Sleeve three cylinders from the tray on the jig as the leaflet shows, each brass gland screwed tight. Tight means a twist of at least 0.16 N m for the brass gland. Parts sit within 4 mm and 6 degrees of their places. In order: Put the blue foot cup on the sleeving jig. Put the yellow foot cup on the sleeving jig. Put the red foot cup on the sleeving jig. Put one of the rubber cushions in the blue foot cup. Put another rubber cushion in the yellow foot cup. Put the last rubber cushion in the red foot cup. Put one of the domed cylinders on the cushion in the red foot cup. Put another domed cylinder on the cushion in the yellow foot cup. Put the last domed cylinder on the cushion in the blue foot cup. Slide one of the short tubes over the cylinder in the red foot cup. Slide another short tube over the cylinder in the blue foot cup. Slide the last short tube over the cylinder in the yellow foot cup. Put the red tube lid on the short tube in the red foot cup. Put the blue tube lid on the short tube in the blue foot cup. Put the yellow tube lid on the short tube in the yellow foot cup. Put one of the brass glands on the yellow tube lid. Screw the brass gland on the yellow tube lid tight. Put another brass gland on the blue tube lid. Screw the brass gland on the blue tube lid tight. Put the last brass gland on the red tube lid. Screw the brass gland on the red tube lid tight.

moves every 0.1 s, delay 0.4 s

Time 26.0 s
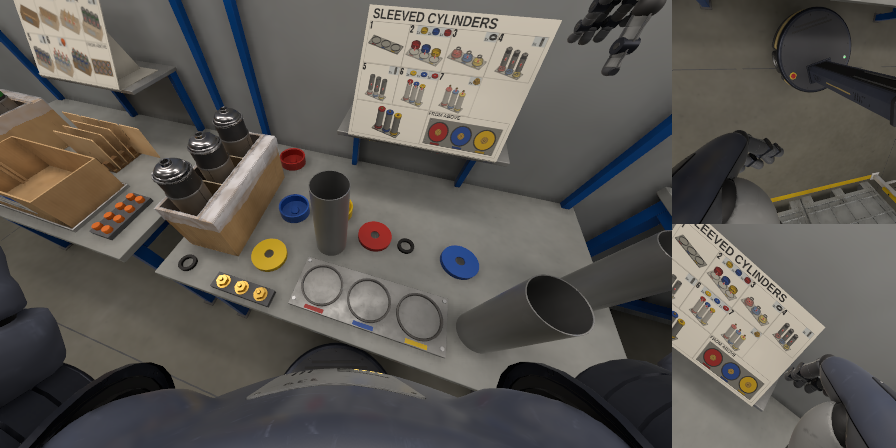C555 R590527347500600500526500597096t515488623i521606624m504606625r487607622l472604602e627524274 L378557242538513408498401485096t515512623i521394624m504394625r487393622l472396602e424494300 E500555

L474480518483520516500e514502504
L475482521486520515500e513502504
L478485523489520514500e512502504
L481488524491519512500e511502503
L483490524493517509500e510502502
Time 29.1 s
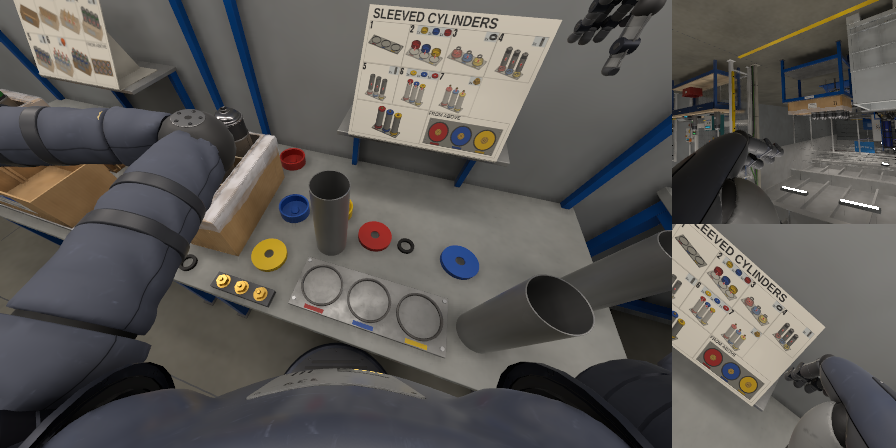C555 R590527347500600500526500597096t515488623i521606624m504606625r487607622l472604602e627524274 L347532264478449417573434520096t515512623i521394624m504394625r487393622l472396602e450553322 E500555

L500500499e482540489
Le478541486
Le476538483
Le483524488
hold
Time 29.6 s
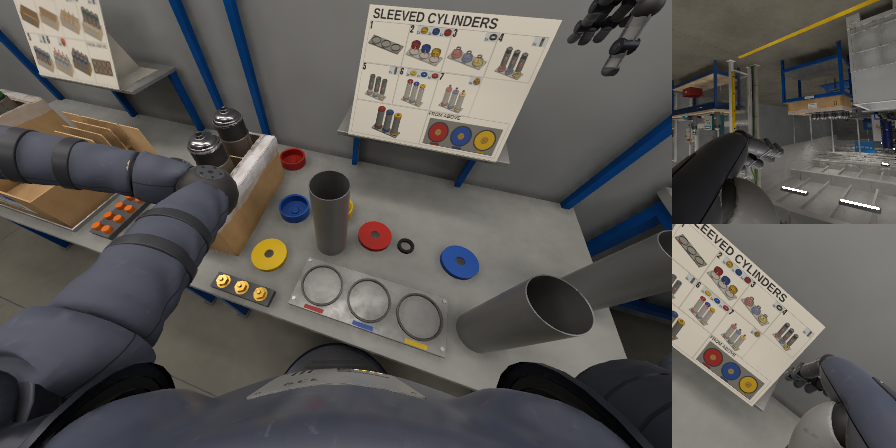C555 R590527347500600500526500597096t515488623i521606624m504606625r487607622l472604602e627524274 L347532264477449417573434520096t515512623i521394624m504394625r487393622l472396602e443574318 E500555

hold
hold
L500500500
L499498502499501501500
L498493508495502503500
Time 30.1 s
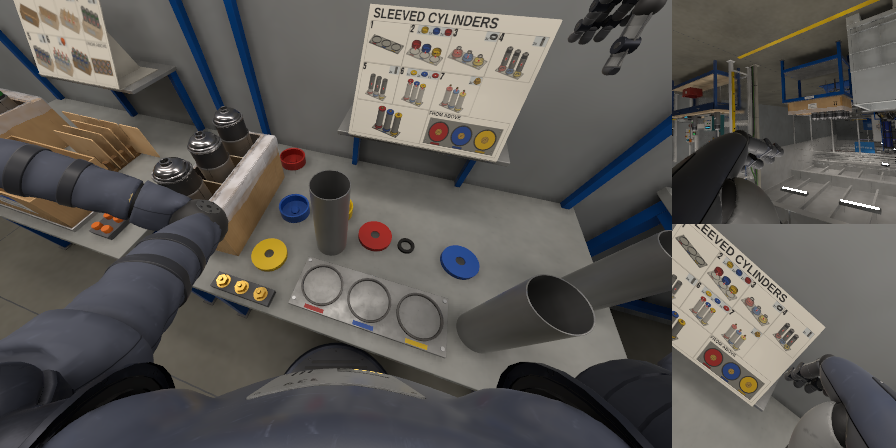C555 R590526347500600500526500597096t515488623i521606624m504606625r487607622l472604602e627524274 L347532264477449417573434520096t515512623i521394624m504394625r487393622l472396602e436585313 E500555

L498488513492502505500
L498487515492503505500
L498488515492503505500
L499488514492503505500
L499487516491503505500
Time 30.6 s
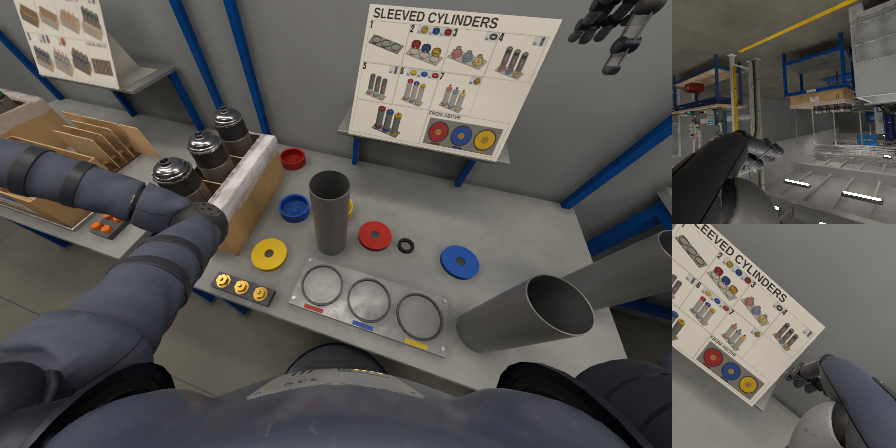C555 R590526347500600500526500597096t515488623i521606624m504606625r487607622l472604602e627524274 L347528267478443421576439523096t515512623i521394624m504394625r487393622l472396602e435587312 E500555

L500485521489504506500
L500483526487505508500
L501483529486506509500
L503484530485506509500
L504485531485505509500
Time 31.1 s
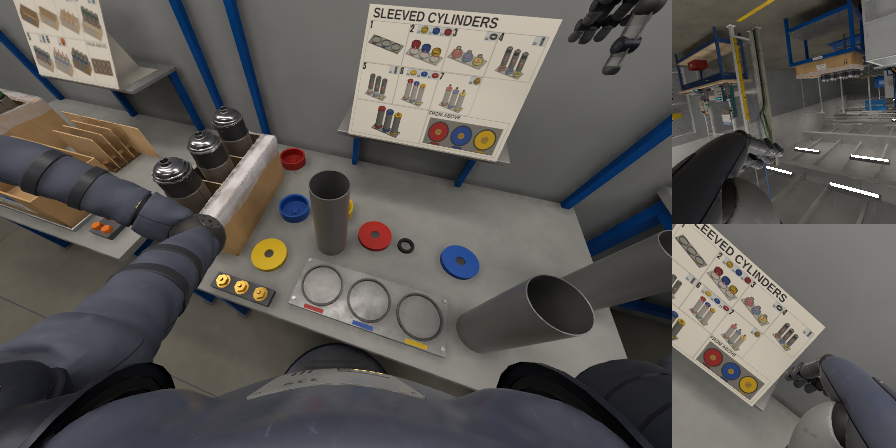C555 R590526347500600500526500597096t515488623i521606624m504606625r487607622l472604602e627524274 L346520278480428433583452527096t515512623i521394624m504394625r487393622l472396602e433593309 E500555

L505486532486505509500
L507487534485506509500
L508488534484506509500
L509490534485506509500
L510491533485506509500
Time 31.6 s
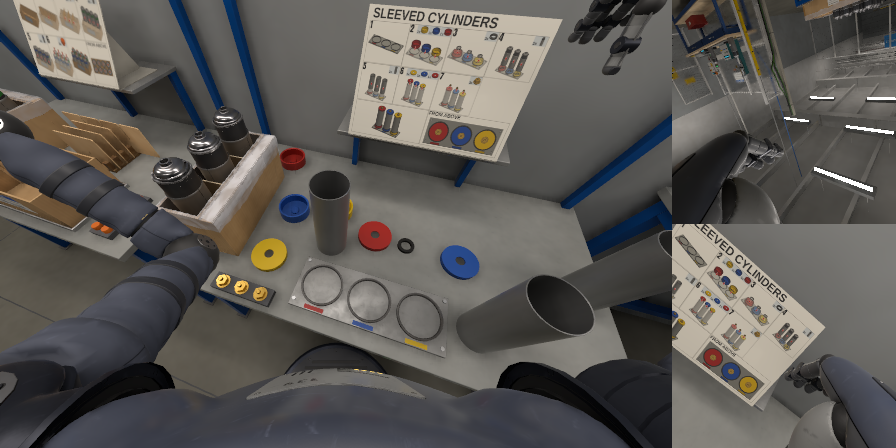C555 R590526347500600500526500597096t515488623i521606624m504606625r487607622l472604602e627524274 L348511296488410457593474528096t515512623i521394624m504394625r487393622l472396602e427600302 E500555

L510492532485506509500
L511493531486505509500
L512494531486505509500
L513495531485506509500
L514496531485506509500
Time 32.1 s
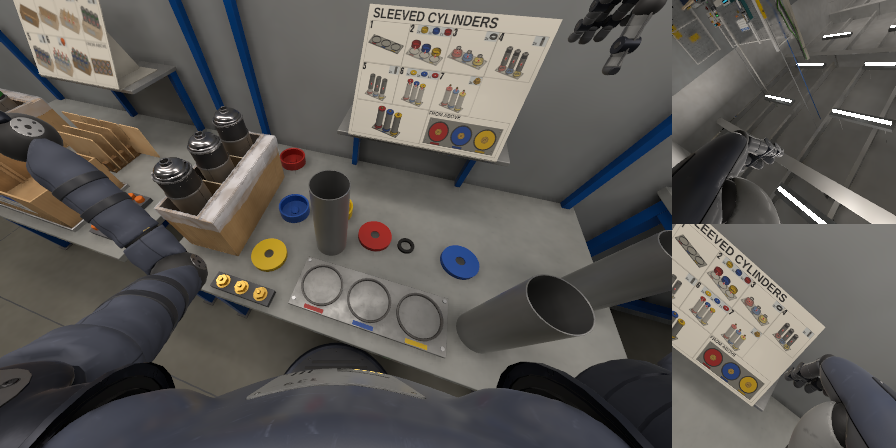C555 R590526347500600500526500597096t515488623i521606624m504606625r487607622l472604602e627524274 L354505316501401485598498520096t515512623i521394624m504394625r487393622l472396602e420606295 E500555

L515496530485506509500
L516496528485505509500
L517496527486505510500
L518496527485506510500
L518496526485506509500
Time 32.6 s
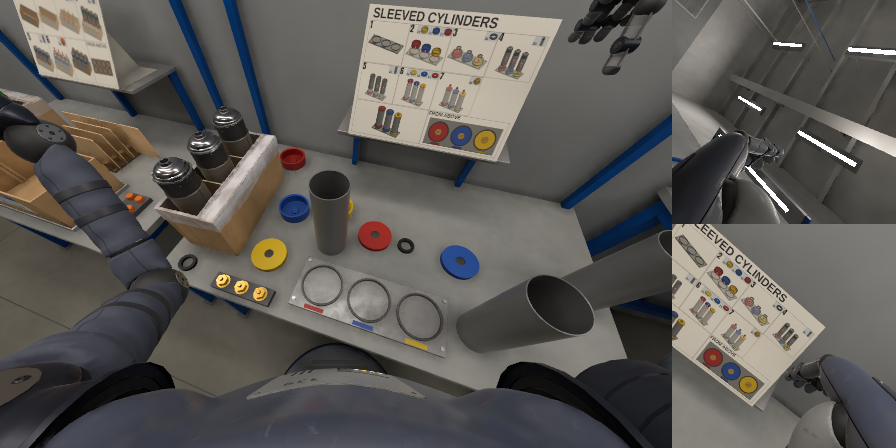C555 R590526347500600500526500597096t515488623i521606624m504606625r487607622l472604602e627524274 L362502334518402512598519507096t515512623i521394624m504394625r487393622l472396602e411608287 E500555

L520496524485505509500
L521495522485505510500
L522495521485505510500
L523495519485505509500
L525494516486504509500
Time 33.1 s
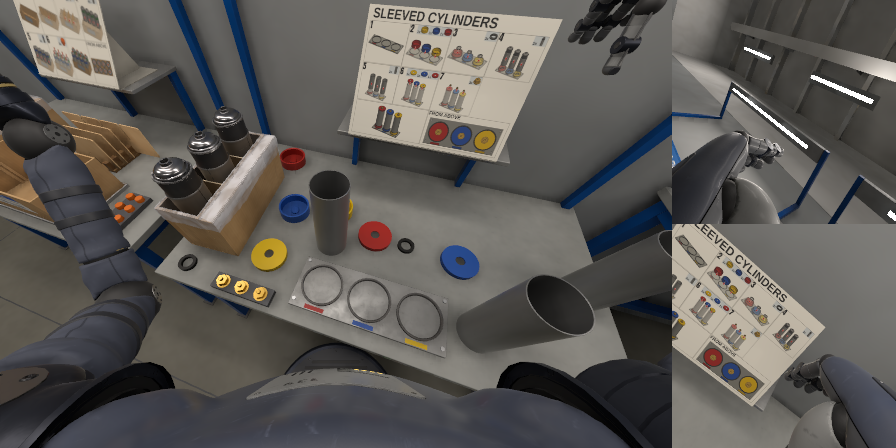C555 R590526347500600500526500597096t515488623i521606624m504606625r487607622l472604602e627524274 L374500350538414535593536489096t515512623i521394624m504394625r487393622l472396602e401606281 E500555

L527494515486504509500
L530495514485505509500
L532497514484505509500
L534498513485505509500
L535501512485506509500
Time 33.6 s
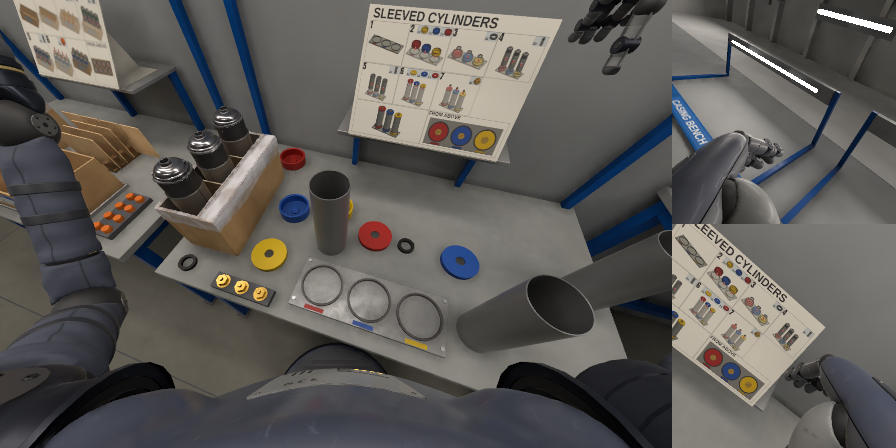C555 R590526347500600500526500597096t515488623i521606624m504606625r487607622l472604602e627524274 L386498360554432550584545471096t515512623i521394624m504394625r487393622l472396602e392601277 E500555

L535506512485506509500e483480496
L534509512485505509500e484479497
L534512512485505508500e486479499
L533516512485506508500e487478499
L533520512485506509500e487477499
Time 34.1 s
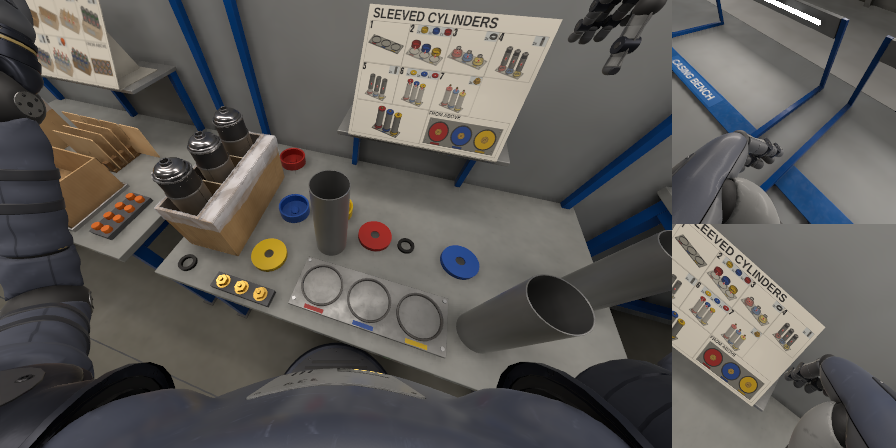C555 R590526347500600500526500597096t515488623i521606624m504606625r487607622l472604602e627524274 L406499368569459559572547449096t515512623i521394624m504394625r487393622l472396602e384593276 E500555

L531523512485506510500e489477501
L528525511484506509500
L525526510485506509500
L523527509486506509500
L520527508486506509500
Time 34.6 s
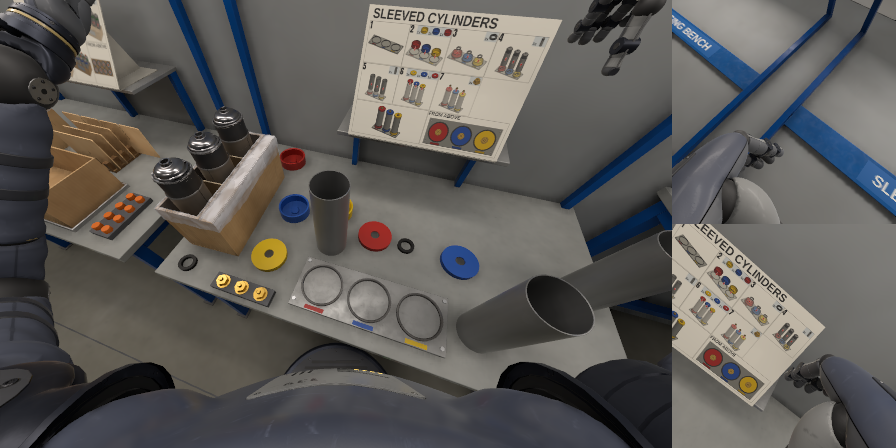C555 R590526347500600500526500597096t515488623i521606624m504606625r487607622l472604602e627524274 L427511376581492558557539427096t515512623i521394624m504394625r487393622l472396602e376579277 E500555

L518528508486506509500
L515528507486506509500
L513529505485506510500
L510530504485506510500
L507531504485507509500
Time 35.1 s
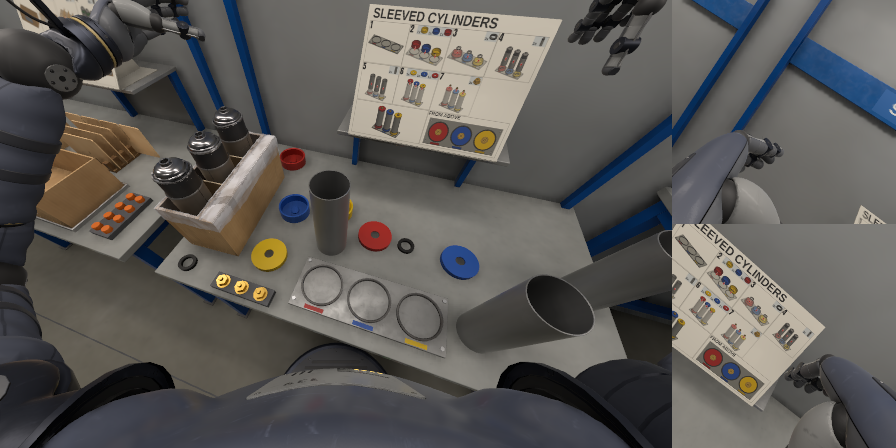C555 R590526347500600500526500597096t515488623i521606624m504606625r487607622l472604602e627524274 L438526380586518548543526414096t515512623i521394624m504394625r487393622l472396602e375573279 E500555

L505528503486506508500
L502520501490504506500
L500511500494502504500
hold
hold
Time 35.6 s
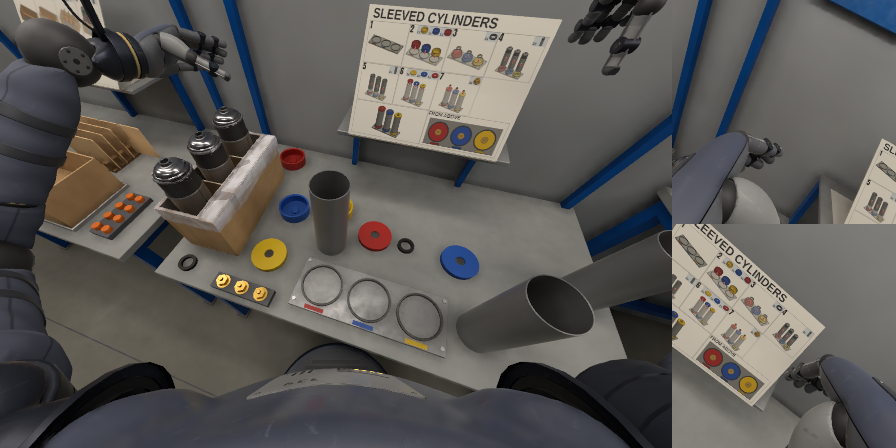C555 R590526347500600500526500597096t515488623i521606624m504606625r487607622l472604602e627524274 L444545382585546527528504404096t515512623i521394624m504394625r487393622l472396602e378569286 E500555

hold
L500500500
Lt500502500i500497499m500499500
Lt500509496i500489495m500493497r500497498l500499499
Lt500517490i500481488m500485490r500492495l499493496
Lt501520487i500481487m500483488r500483489l499489492
Lt504516487i500489490m500484487r500482488l498482484
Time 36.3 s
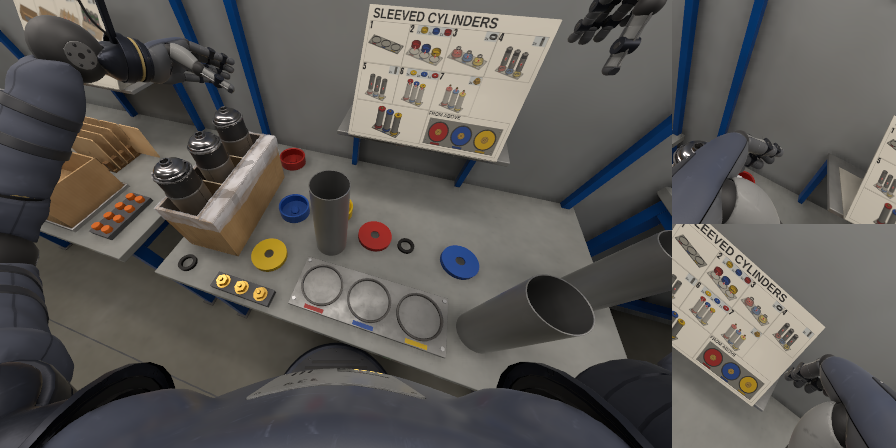C555 R590526347500600500526500597096t515488623i521606624m504606625r487607622l472604602e627524274 L444548382583550523526500404096t515513623i521394624m504394625r487393622l472396602e378568287 E500555

L500500500500501500500t500509492i500492492m500489491r500488491
Lt501504496r500493494
Lt497501498i500497497r500495496
L500500500t499498501i500504503m500502502r500503502l501500500
L501510501499502503500t499495505i500506505m500505505r500505504l500500501
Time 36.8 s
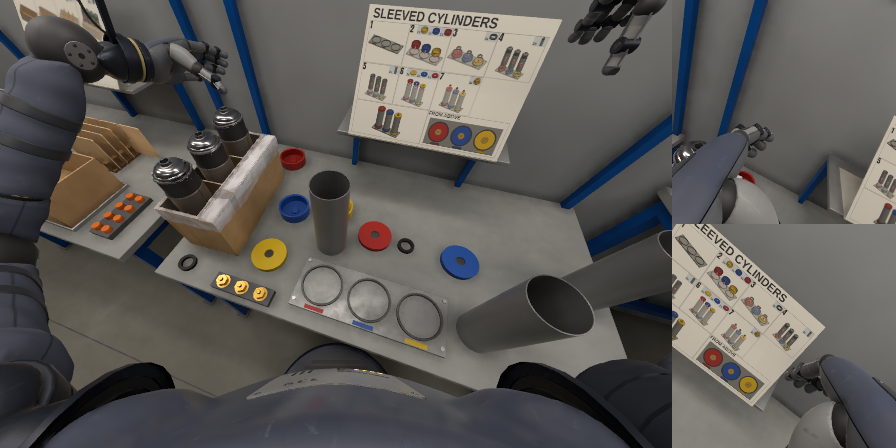C555 R590526347500600500526500597096t515488623i521606624m504606625r487607622l472604602e627524274 L444548382583550523526500403096t517535609i521374611m504374612r487375610l471383592e378568287 E500555

L503523502499504507500
L506535504498507510500t500496504i500503503m500505504
L507544505497509512500t500498501i500501501m500501501
L508548506498510514500t500490505i500506503m500504501
L508549505499511515500t500498501i500501501m500501500e508506507
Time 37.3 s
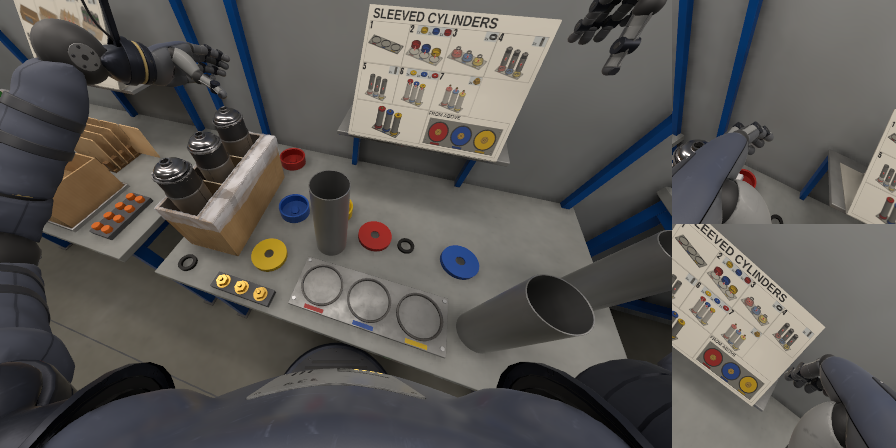C555 R590526347500600500526500597096t515488623i521606624m504606625r487607622l472604602e627524274 L445553383582555519523500403096t515532611i521375612m504374612r487376610l471381590e379569287 E500555

L508550505499511515500t500494504i500505503m500503502e509506508
L508550505500511515500t500488506i500508504m500505502e511508509
L509550505500511515500t500503498i500499499m500499500
L509550505501511515500i500495497
L509550505502511515500
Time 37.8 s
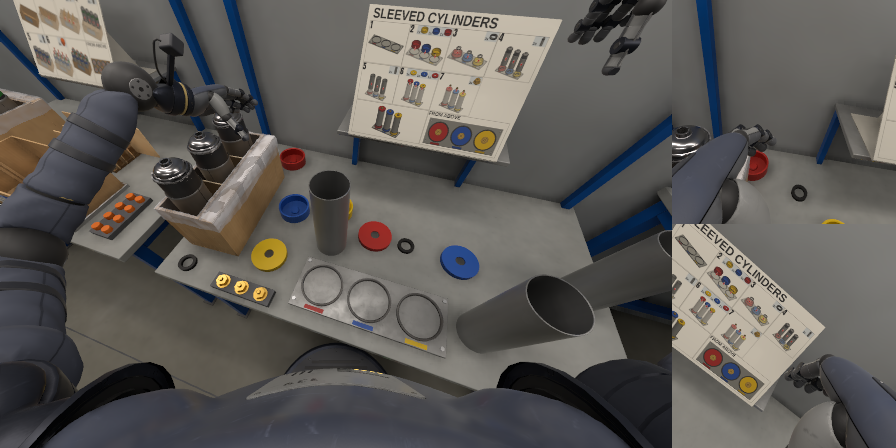C555 R590526347500600500526500597096t515488623i521606624m504606625r487607622l472604602e627524274 L449581385566575502503500400096t516526614i521379614m504378614r487376610l471381590e384573291 E500555

L509550504503511515500
L509550504503511515500
L509550504504511515500
L509551504505511514500
L509551503505510514500e516510506
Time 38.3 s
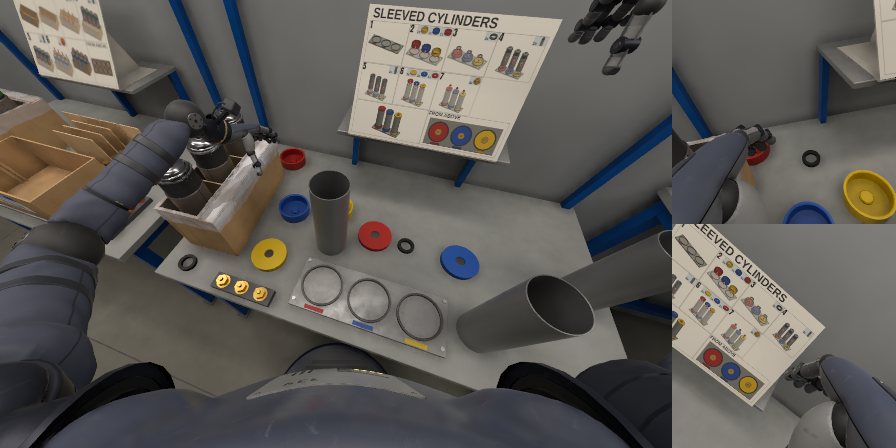C555 R590526347500600500526500597096t515488623i521606624m504606625r487607622l472604602e627524274 L452606387544589492483500402096t515529613i521378613m504377614r487376610l471381590e390578295 E500555

L509549503505510514500
L508547503506510513500
L507541502506509511500
L506532502505507508500
L504519501503504505500
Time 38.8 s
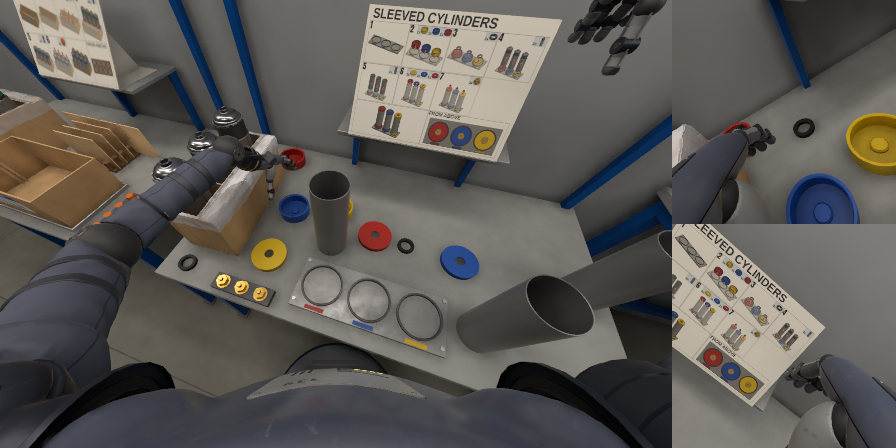C555 R590527347500600500526500597096t515488623i521606624m504606625r487607622l472604602e627524274 L457638389514599494460500408096t515529613i521377613m504377614r487376610l471381590e402586300 E500555

hold
hold
hold
L501503499
L502508498
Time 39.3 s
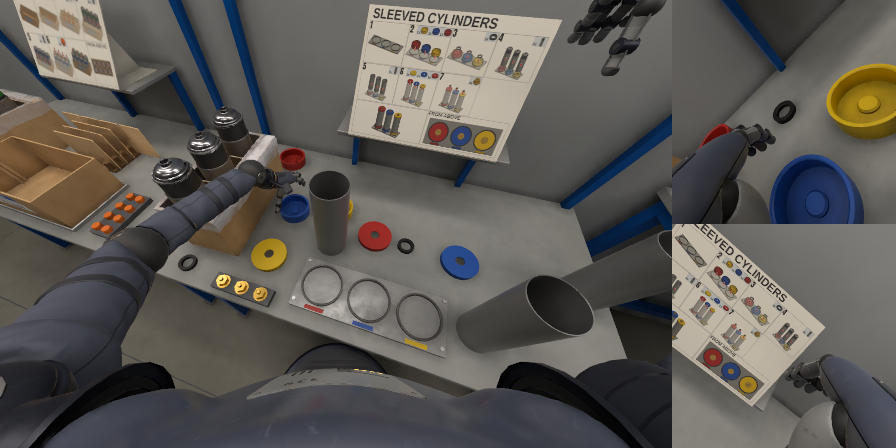C555 R590527347500600500526500597096t515488623i521606624m504606625r487607622l472604602e627524274 L459653390500600500450500413096t515529613i521377613m504377614r487376610l471381590e408590301 E500555

L501512498
L500516499
L500520500
L500521500
L500518500
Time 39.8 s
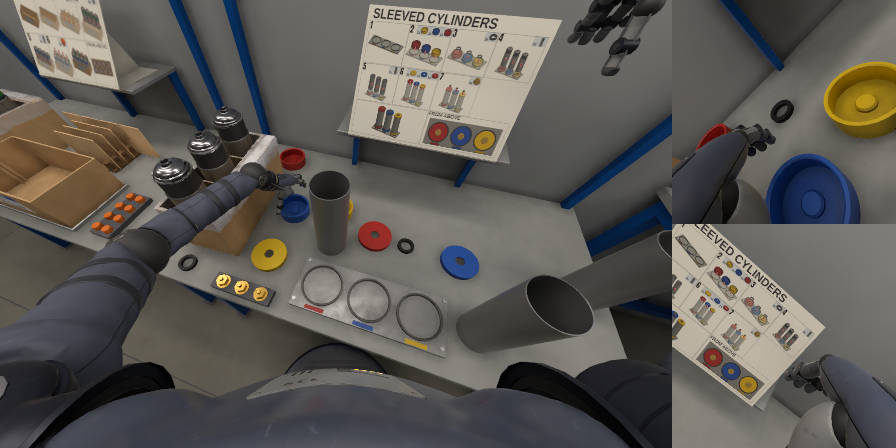C555 R590527347500600500526500597096t515488623i521606624m504606625r487607622l472604602e627524274 L459655390500600500450500413096t515529613i521377613m504377614r487376610l471381590e408591301 E500555

L500515500
L501508500
hold
L500500500
hold
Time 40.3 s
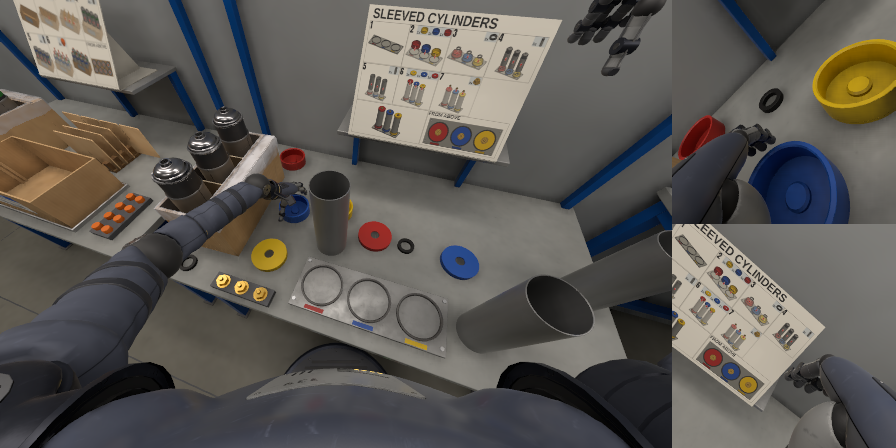C555 R590527347500600500526500597096t515488623i521606624m504606625r487607622l472604602e627524274 L459666390500600500450500413096t515529613i521377613m504377614r487376610l471381590e413595301 E500555

Lt500499501i500504503m500504503r500504503l501502502
Lt500498502m500505504r500504504l501503503
Li500504504m500505504r500504504
Lt500498501i500504503m500505503r500505504l500503503
Lt500497502i500505504m500505504r500507504l500504503
Lt500497502i500507504m500505503r500507504l500504504
Lt500496502i500502500m500505503r500506503l500504504
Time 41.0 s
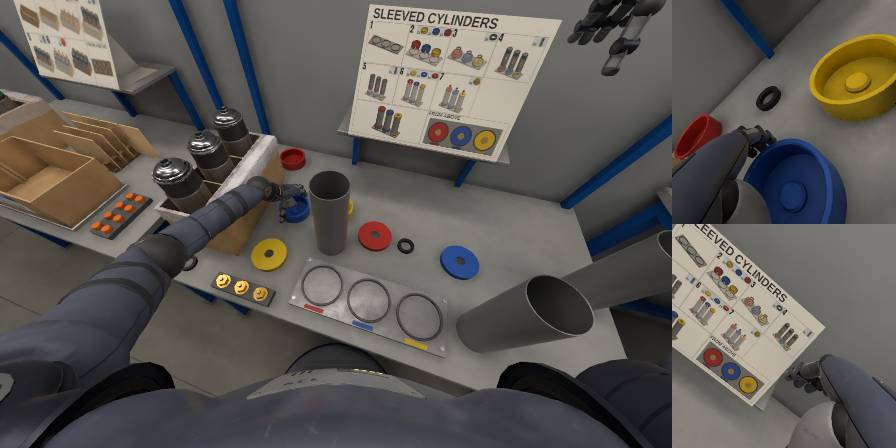C555 R590527347500600500526500597096t515488623i521606624m504606625r487607622l472604602e627524274 L459667390500600500450500413096t515527614i521381616m504381617r487379613l472383592e414596301 E500555

Lt500496502m500506503r500505503l500504503
Lt500496503m500505503r500505503l500504503
Lt500497502i500498499m500505502r500505502l500507505
Lt500497502i500497499m500500499r500505501l500506504
Lt500499500i500499500m500502500r500499500l500501500
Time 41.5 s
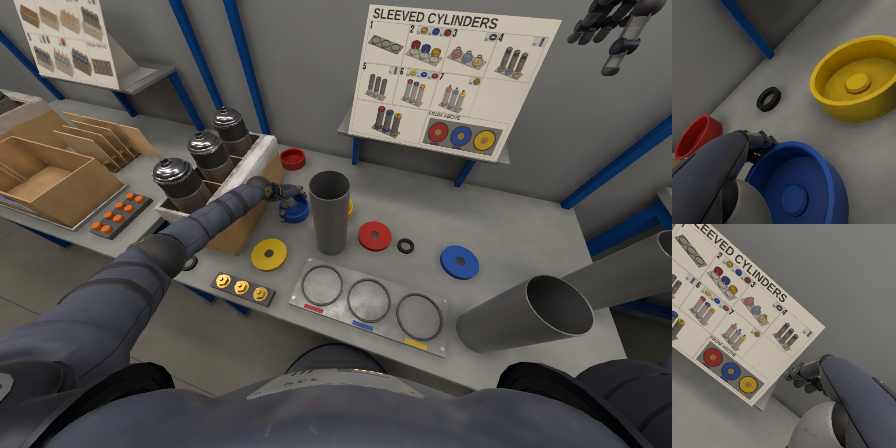C555 R590527347500600500526500597096t515488623i521606624m504606625r487607622l472604602e627524274 L459667390500600500450500413096t515522617i521386619m504388622r488388619l472388597e414596301 E500555

Lt500494502i500502501m500503501r500498500
Lt500489503i500506502m500506502
L500498500
L500490500t500491502i500506503m500511502r500502500l499498499
L500479500500501500500t499493501i500506503m500513502
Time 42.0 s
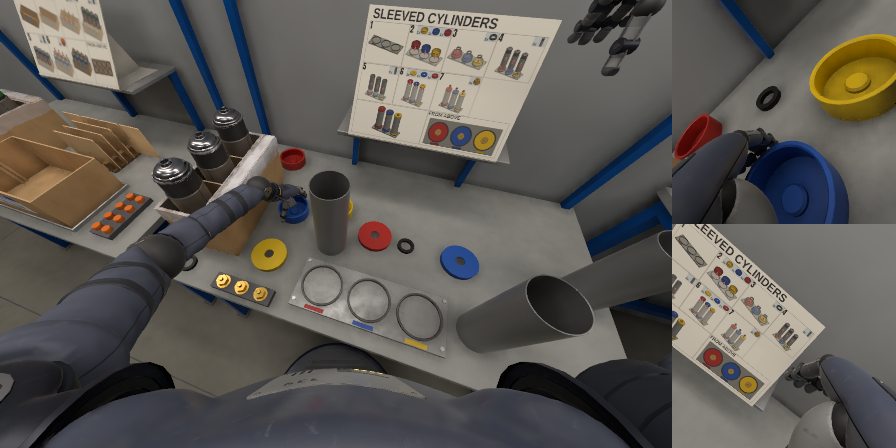C555 R590527347500600500526500597096t515488623i521606624m504606625r487607622l472604602e627524274 L459667390500600500450500413096t515520619i521383617m504390623r488394621l472398603e414596301 E500555

L499466500500502500500i500507503e484486502
L500456500500503500500t497494501m501513502e482482503
L500450500500503500500r500503501e483481503
L500447499500503500500e485480504
L500445498500503500500e487479504
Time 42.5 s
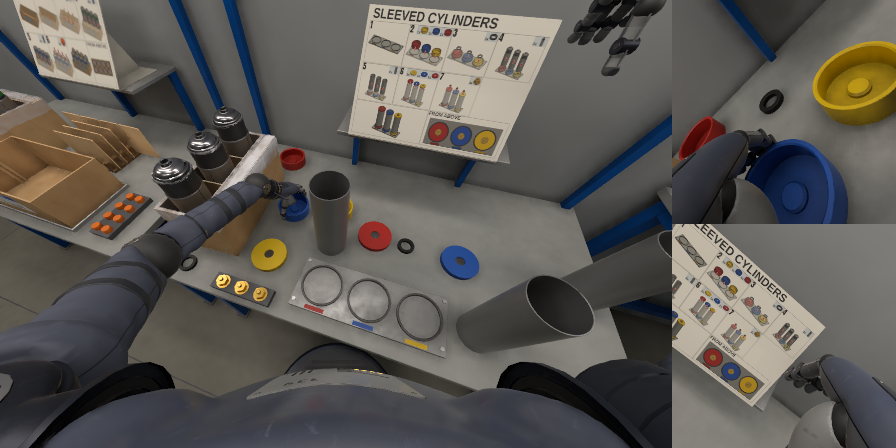C555 R590527347500600500526500597096t515488623i521606624m504606625r487607622l472604602e627524274 L459661390500600500450500414096t517513621i521386619m503389624r487393621l472397603e410592301 E500555

L500445497500504499500e488479504
L500446493499504499500e488479503
L499448489499505500500e487479501
L499449483500505500500
L499451477500505500500
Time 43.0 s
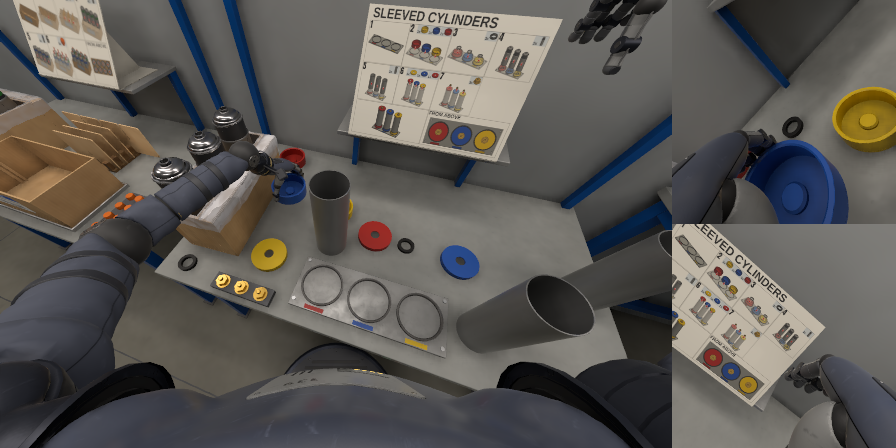C555 R590526347500600500526500597096t515488623i521606624m504606625r487607622l472604602e627524274 L459632389500600501445501417096t516514621i521387619m504389624r487394621l472396603e401581302 E500555

L499455471499506500500t496494501r501503501
L499458466499506500500
L501462462500506500500
L504465460500507500500
L511468459499507500500
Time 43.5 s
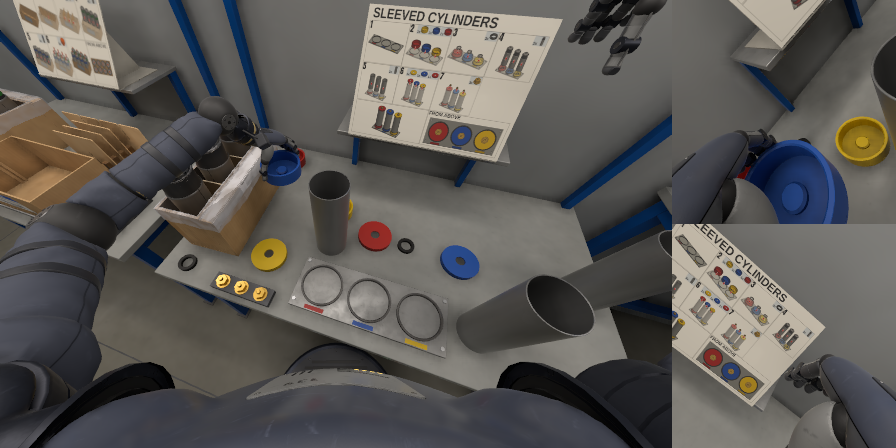C555 R590526347500600500526500597096t515488623i521606624m504606625r487607622l472604602e627524274 L459604380500600501437501422096t516514621i521387619m504389624r487394621l472396603e392571301 E500555

L519471460499506500500
L529475463499505500500e504488507
L536480465499505500500e511490513
L541486468499505499500e517493517
L543492470499504499500
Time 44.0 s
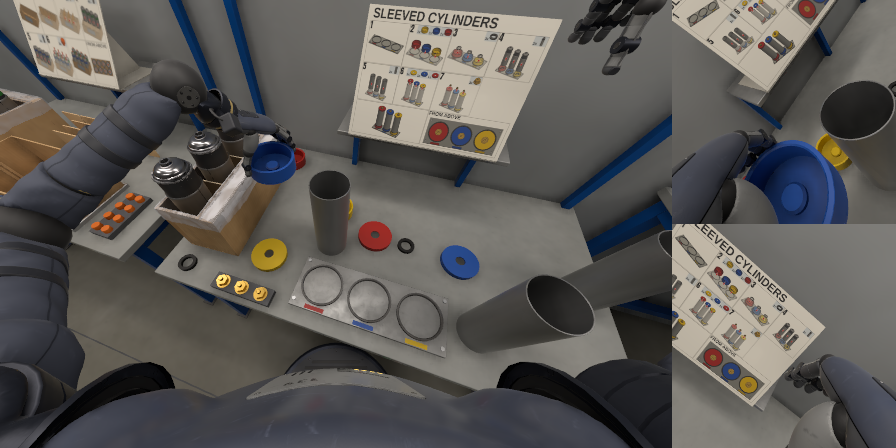C555 R590526347500600500526500597096t515488623i521606624m504606625r487607622l472604602e628524274 L462585359500600501428501431096t515514621i521387619m504389624r488394622l472396603e386565296 E500555

L543499469500504500500t498494501i499505502m501513502
L542505468500505500500
L541512467499505500500
L539517467500505500500
L536522468500505499500
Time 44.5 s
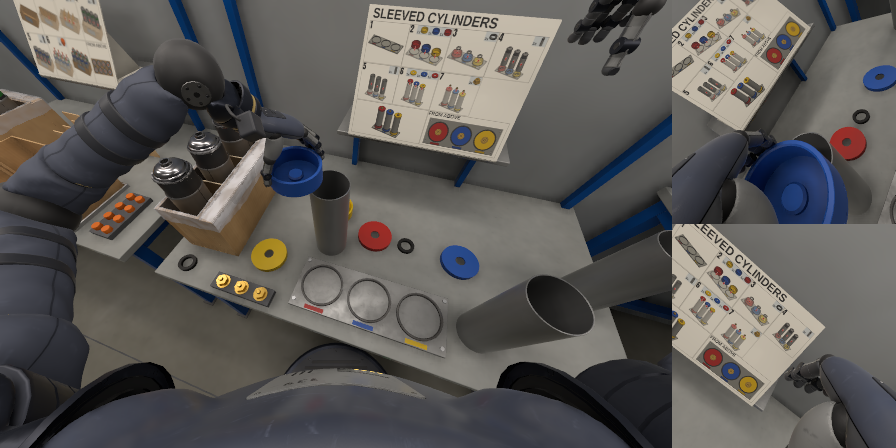C555 R590526347500600500526500597096t515488623i521606624m504606625r487607622l472604602e627524274 L480577342500600500423500437096t515514621i521387619m504389624r488394622l472396603e392562303 E500555

L533526468500505499500
L531529469500505500500
L529532470500505500500
L527536472500505499500
L524540475500505499500
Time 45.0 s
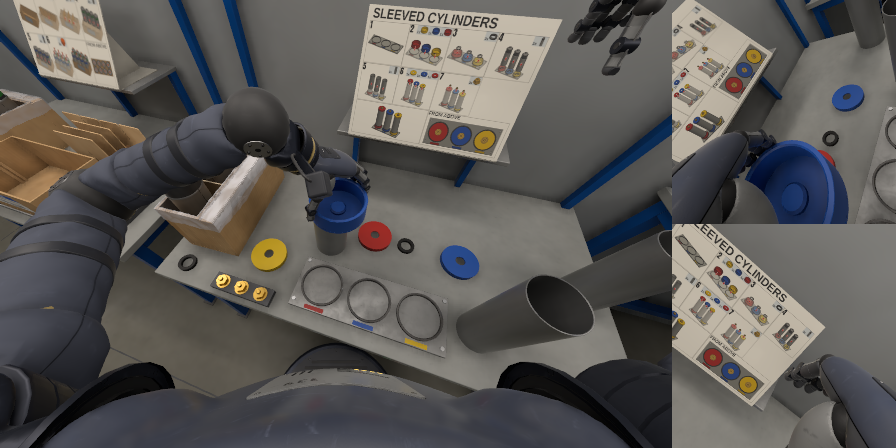C555 R590526347500600500526500597096t515488623i521606624m504606625r487607622l472604602e627524274 L504586322500600500417500445096t515515621i521387619m504390624r488394622l472396603e410568313 E500555

L520544479500505500500t499494501i499505502r500503501
L516546483500505500500
L511549488500505500500e503525488
L507551493500504500500e498523486
L503552497500504499500e494522484
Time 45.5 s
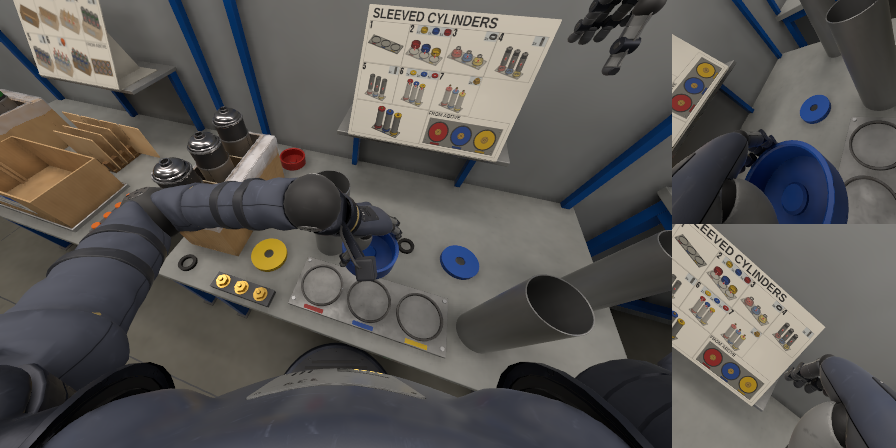C555 R590526347500600500526500597096t515488623i521606624m504606625r487607622l472604602e627524274 L520607307500600500412500453096t515515621i521387619m504390624r488394622l472396603e422582312 E500555

L500553499500504499500e493521484
L499552500500503500500e494519485
L499548501500503500500e497516486
L499540501500503500500e498513488
L499531500e499510491
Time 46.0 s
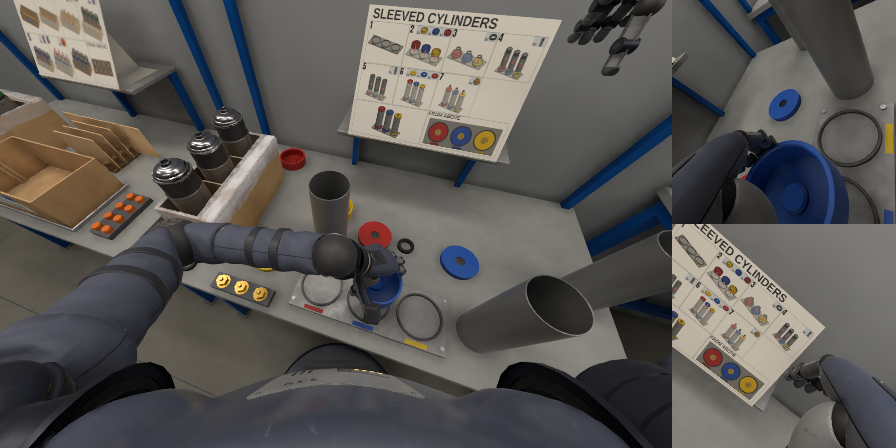C555 R590527347500600500526500597096t515488623i521606624m504606625r487607622l472604602e627524274 L524635302500600500408500461096t516515621i521388620m504390624r487394622l472396603e422595305 E500555

L499517500e500505495
hold
hold
hold
hold
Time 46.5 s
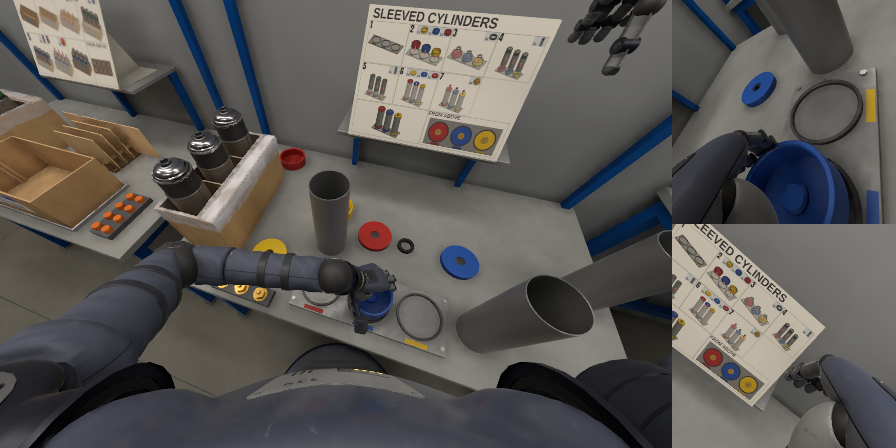C555 R590526347500600500526500597096t515488623i521606624m504606625r487607622l472604602e627524274 L524657302500600500406500465096t516515621i521388620m504390624r487394622l472396603e421601300 E500555

L500501503
L501503505
L501505504501501500500t497494501
L500507501
L500508500
L500507500
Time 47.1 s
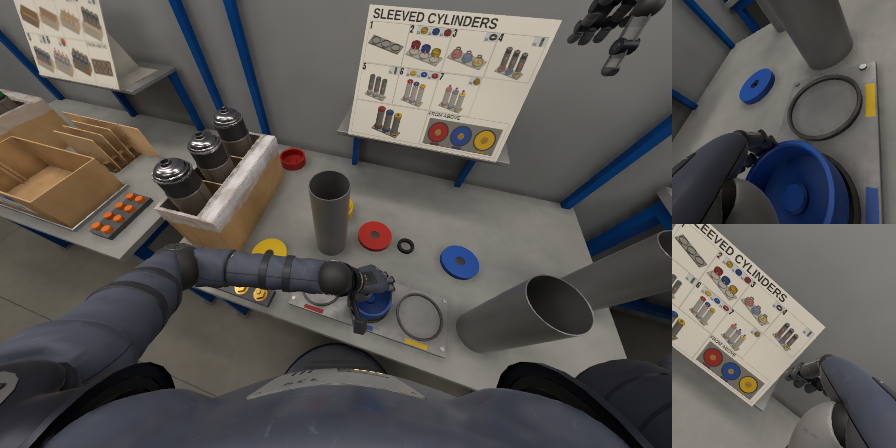C555 R590527347500600500526500597096t515488623i521606624m504606625r487607622l472604602e627524274 L524659303500600500406500465096t516515621i521388620m504390624r487394622l472396603e422601299 E500555

L500506500
L500505499
hold
hold
hold
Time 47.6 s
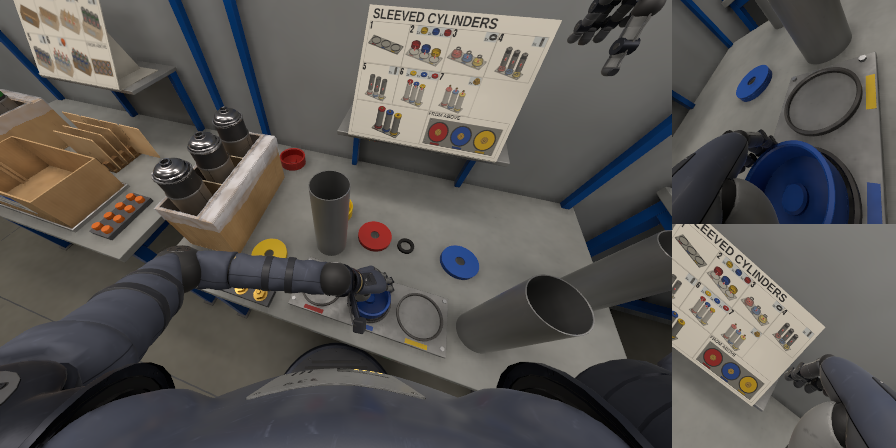C555 R590527347500600500526500597096t515488623i521606624m504606625r487607622l472604602e627524274 L525663303500600501406500466096t516515621i521388620m504391625r487395622l472396603e422603298 E500555

hold
L500500500500500500500
hold
hold
hold
L500499500500500500500
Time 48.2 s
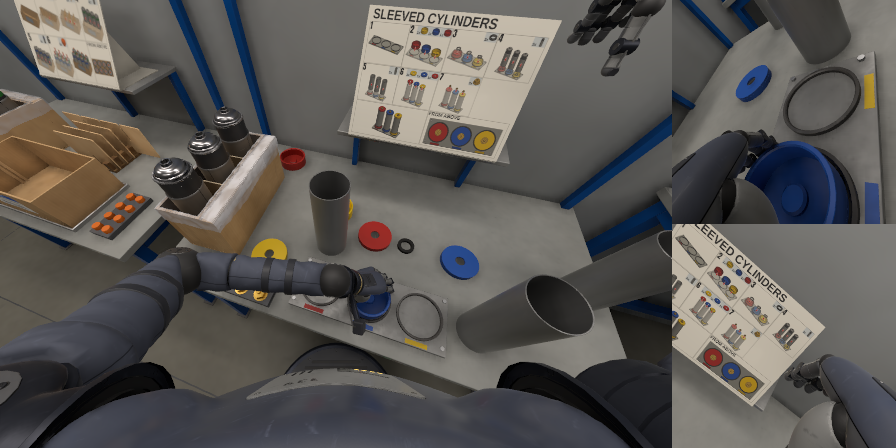C555 R590527347500600500526500597096t515488623i521606624m504606625r487607622l472604602e628524274 L525663303501600501406501466096t516515621i521388620m504391625r487395622l472396603e422603298 E500555

hold
L500500500
hold
Lt497493501m502512502r501502500
L500500500t498497501i499502501m501506501r501501500
Lt500501500i500499500m499500500r500499500
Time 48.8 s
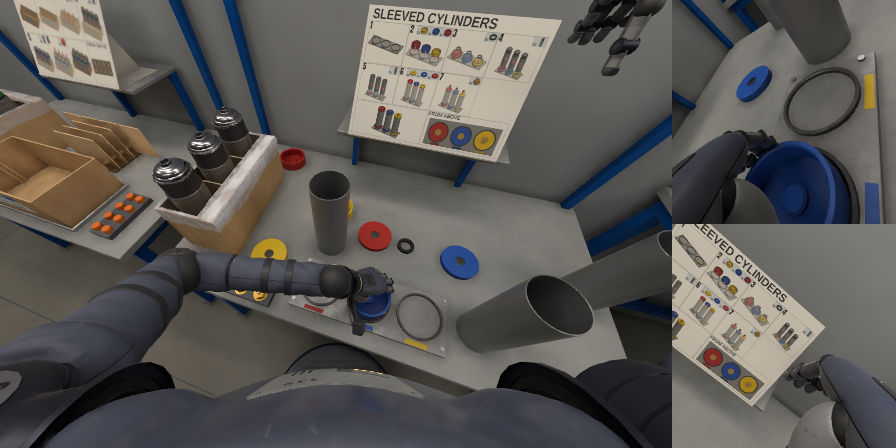C555 R590527347500600500526500597096t515488623i521606624m504606625r487607622l472604602e627524274 L525663303501600501406501466096t516515621i521388620m504391625r487395622l472396603e422603297 E500555

Lt500502499i500498499m500498499r500498500l500499499
Lt500503498i500498498m500497498r500497499l500497498
Lt500503498i500497497m500496497r500496498l500496497
Lt501508496i500491494m500489492r500491494l500488491
Lt503508496i500493496r500487491
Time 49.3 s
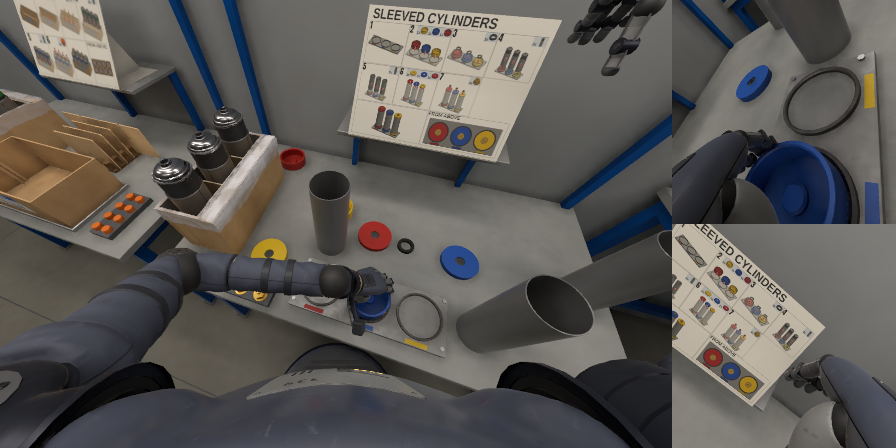C555 R590527347500600500526500597096t515488623i521606624m504606625r487607622l472604602e627524274 L524663303501600501406501466096t516517620i521386619m503389624r487394622l472396603e422603297 E500555

Lt501506496i500497498
Lt498503497m500498498r500493495
Ll499496497
L500494500499500501500i500499500l499496497
L500484501i500499500l499496496
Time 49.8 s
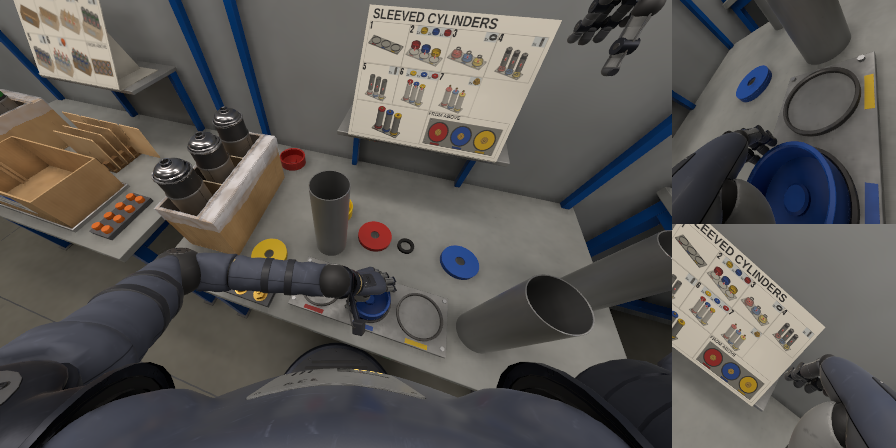C555 R590527347500600500526500597096t515488623i521606624m504606625r487607622l472604602e627524274 L525663303501600501406501466096t517525616i521379614m504380617r487385616l473390598e422603298 E500555

L494475501499501501500l499496496
L485471499500502501500
L473473497500504500500
L460476495499507500500
L453478494499509500500e453468497
